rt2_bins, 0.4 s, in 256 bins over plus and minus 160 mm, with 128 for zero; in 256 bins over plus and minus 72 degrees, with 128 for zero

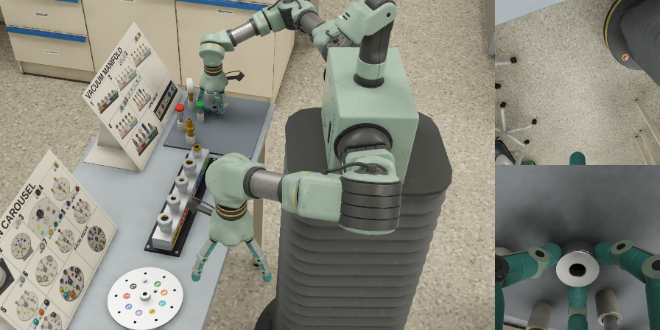R 409 -518 878, 0 -1 -100, 30 95 -1, 32, tips 0 -24 146, 21 12 146, -20 12 146. L 326 358 1162, 0 0 -100, 0 -100 0, 142, tips 0 82 147, 71 -41 147, -71 -41 147. Base. Camera 298 1178 2190, 0 -73 -68, -100 -1 1

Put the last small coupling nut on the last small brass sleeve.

0 129 134 172 129 128 140 225 128 129 127 126 128 127 129 127 127 128 128 128 128 128 128 0 128 128 128 128 128 128 128 128 128 128 128 128
